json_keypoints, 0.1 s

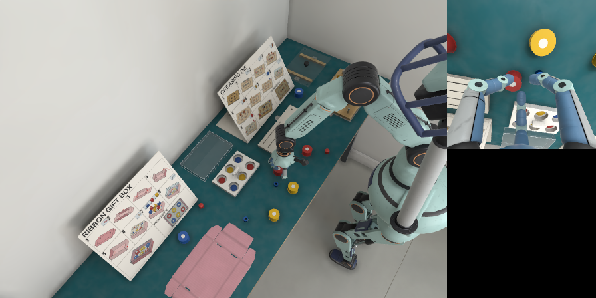R 398 212 68, 0 -1 -100, 30 95 -1, 31, tips 0 -24 146, 20 12 146, -20 11 146. Base. Camera 52 911 1443, 38 -39 -84, -80 -59 -8
{"arm": {"points": [397.1, 213.4, 188.1, 390.0, 188.0, 68.3, 405.4, 236.6, 67.9], "thumb": [0.0, -23.6, 146.2], "index": [20.2, 11.9, 146.2], "middle": [-20.4, 11.4, 146.2]}, "base": [0.0, 0.0, 0.000]}

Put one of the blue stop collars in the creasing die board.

{"arm": {"points": [396.1, 248.6, 181.1, 389.2, 224.2, 61.1, 403.8, 273.0, 61.1], "thumb": [0.0, -23.7, 146.2], "index": [20.2, 12.0, 146.1], "middle": [-20.6, 11.4, 146.1]}}
